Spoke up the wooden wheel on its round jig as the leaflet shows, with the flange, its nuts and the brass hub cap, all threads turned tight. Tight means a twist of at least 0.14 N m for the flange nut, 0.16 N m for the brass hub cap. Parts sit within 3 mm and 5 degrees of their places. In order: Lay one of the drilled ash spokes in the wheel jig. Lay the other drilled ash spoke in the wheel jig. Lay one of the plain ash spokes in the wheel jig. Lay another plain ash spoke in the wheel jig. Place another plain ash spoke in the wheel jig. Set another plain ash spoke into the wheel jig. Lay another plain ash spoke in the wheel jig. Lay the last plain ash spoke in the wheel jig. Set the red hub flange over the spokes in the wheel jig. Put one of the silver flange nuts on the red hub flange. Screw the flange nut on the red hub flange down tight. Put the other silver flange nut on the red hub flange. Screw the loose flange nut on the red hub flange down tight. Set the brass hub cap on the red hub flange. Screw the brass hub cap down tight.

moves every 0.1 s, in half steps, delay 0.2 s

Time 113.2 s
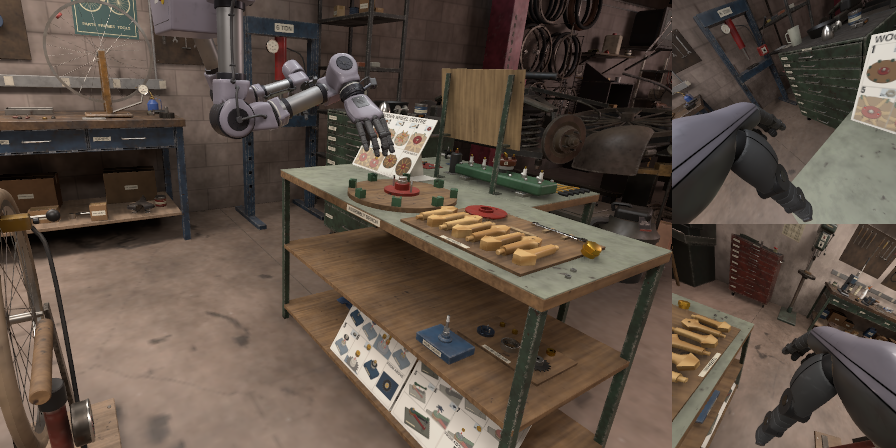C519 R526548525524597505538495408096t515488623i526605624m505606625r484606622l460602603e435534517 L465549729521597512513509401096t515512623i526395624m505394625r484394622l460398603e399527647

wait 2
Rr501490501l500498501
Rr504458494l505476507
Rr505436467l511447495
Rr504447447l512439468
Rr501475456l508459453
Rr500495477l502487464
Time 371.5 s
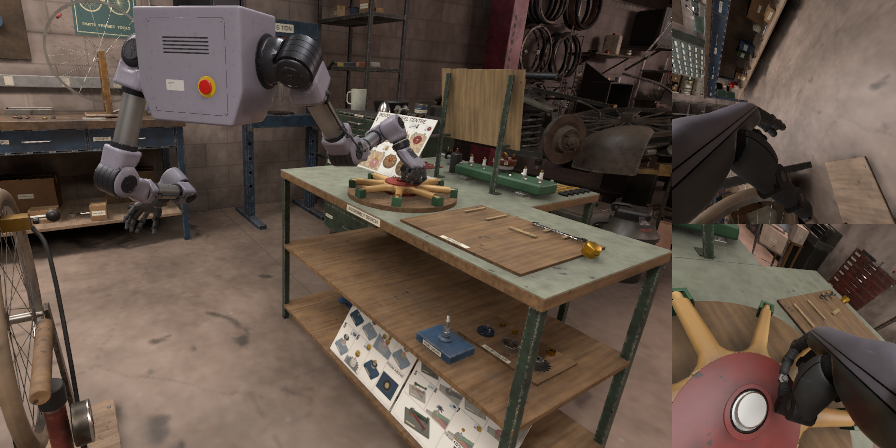C519 R571598632494599512582511444002t514534608i522558609m505544563r488542556l472540551e507560573 L328647610482585451584487448096t515512623i526395624m505394625r484394622l460398603e345582542

Ri500502500
hold
Rt500499500
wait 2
R500502502504452496500m500500503r500499503l500498503
R502502502509404489500m500500506r500499505l500499504
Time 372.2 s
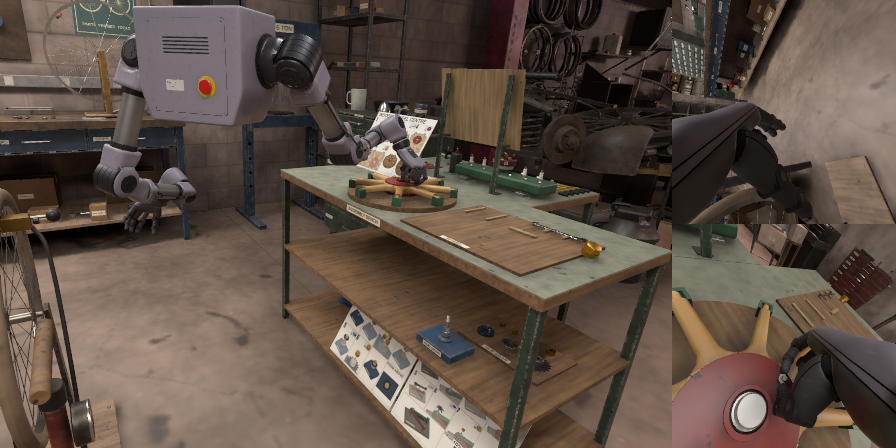C519 R571598632494599511582511444006t515532608i522560609m505544564r488542557l472540551e507560574 L328647610482585451584487448096t515512623i526395624m505394625r484394622l460398603e345582542

R502504496511380487500i500501501m500499507r500498506l500499504
R502500498511378487500m500500506r500499506l500499505
R504498504510378485500m500500505
R504498504512376484500l500499503
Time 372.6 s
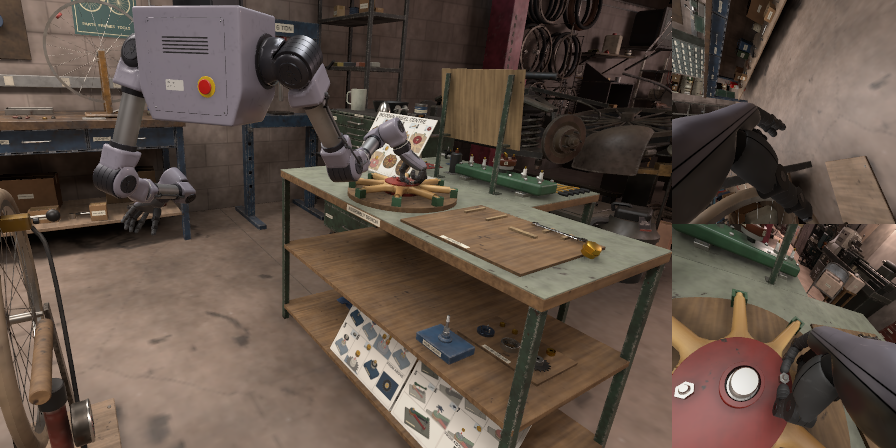C519 R571599632493599512600507504006t515531608i522561609m505543570r489540562l473539555e507569561 L328647609482585451584487448096t515512623i526395624m505394625r484394622l460398603e345582542

R502500500512376484500
R502500500513378486500l500500501
R502500502513382486500
R504498502513388486500t500500501
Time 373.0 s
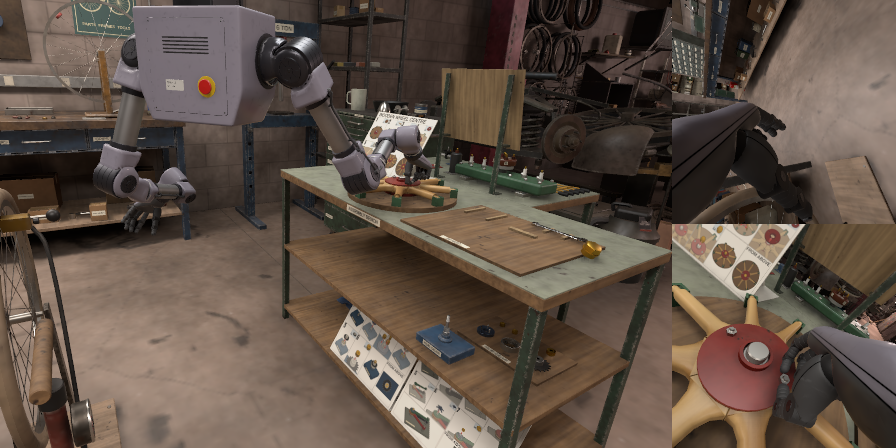C519 R572599633494599512561494579006t515532608i522561610m505543574r489540565l473538559e518572541 L328647609483585451584487448096t515512623i526395624m505394625r484394622l460398603e345582542

R504498500509424493500
R502500500506466497500t500499501i500498500r500500501
Ri500495500
hold
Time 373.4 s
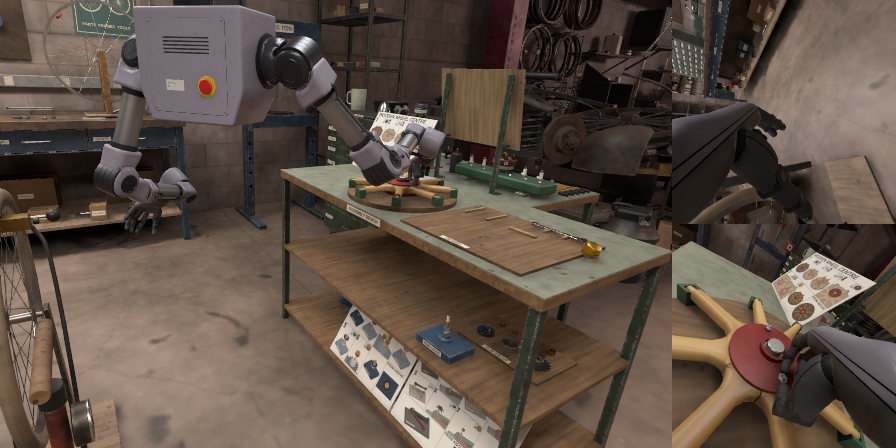C519 R572598633493599514500486599006t516532608i522561610m505543574r489540565l473538559e531563537 L329647610483585451584487448096t515512623i526395624m505394625r484394622l460398603e345582542

Rt500502499i500499499
Rt501505499i500497498m500500499r500500499l500500499
Rt501509497i500494496m500500497r500500497l500500497
R500500500500506502500t501507498i500494497
R500500498497542506500t500505499i499495498m500500497r500500497
